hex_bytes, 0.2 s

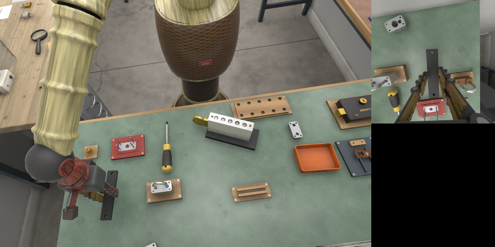R -295 667 148, 0 100 -1, -100 0 -1, 31. Base. Camera 753, -8 87 49, 100 9 0

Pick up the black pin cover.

7EE7EB5CA7F47F77E5D38800800800
